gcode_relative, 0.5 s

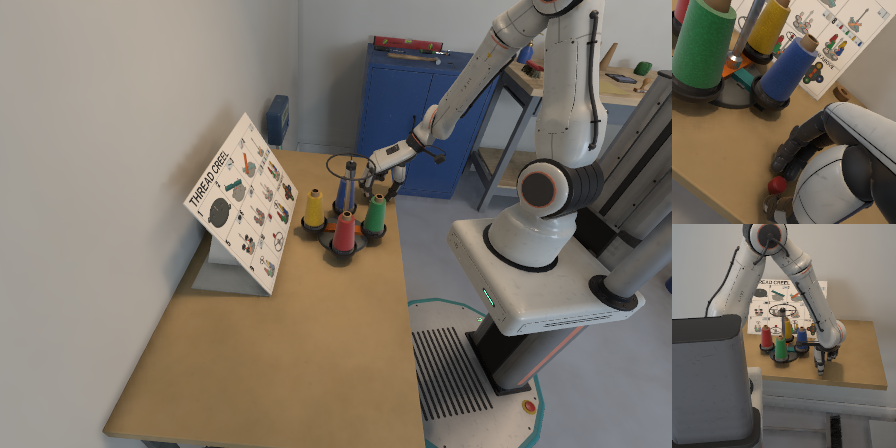R 285 -363 22, 0 0 -100, 99 -13 0, 29, tips 22 41 177, 34 92 178, 9 92 178, -14 57 94, -31 55 85. Base. Camera 634 458 666, -18 -72 -66, -98 18 8

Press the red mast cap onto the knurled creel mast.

G91 G1 X0.0 Y0.0 Z0.0 A0.0 B0.0 C0.0 S16.9
M100 (thumb) 0.0 6.8 0.0
M100 (index) -0.5 -6.3 -0.6
M100 (middle) 0.0 -7.4 -0.1
